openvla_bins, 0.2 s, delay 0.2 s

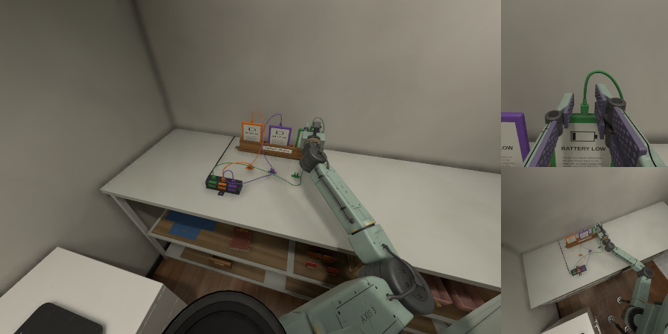R 276 -179 749, 26 -64 73, 97 16 -20, 28. Base. Head -20 41. Camera 543, 0 -75 -66

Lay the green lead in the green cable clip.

123 136 114 101 123 134 47 128 128 128 128 128
